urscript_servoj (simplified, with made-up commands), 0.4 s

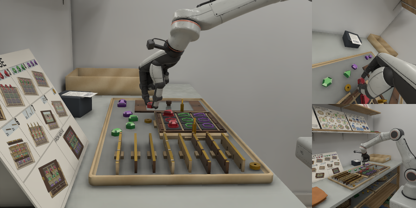R joints 3 19 94 -58 60 65, 698 -135 80, 3 -3 -100, 50 -86 4, 11, tips 21 42 177, 22 87 178, 10 63 94, -14 59 84, -30 57 76. Torso joints 373. Base. Camera 765 954 332, -7 -97 -23, -100 7 2
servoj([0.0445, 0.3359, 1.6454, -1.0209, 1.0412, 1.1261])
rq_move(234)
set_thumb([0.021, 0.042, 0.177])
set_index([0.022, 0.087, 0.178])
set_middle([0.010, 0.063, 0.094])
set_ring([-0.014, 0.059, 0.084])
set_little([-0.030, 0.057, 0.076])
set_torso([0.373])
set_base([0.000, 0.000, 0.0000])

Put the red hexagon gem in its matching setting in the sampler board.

servoj([-0.0465, 0.1674, 1.8846, -1.0081, 0.9553, 1.1639])
rq_move(255)
set_thumb([0.022, 0.049, 0.175])
set_index([0.023, 0.082, 0.177])
set_base([0.000, 0.000, -0.0001])
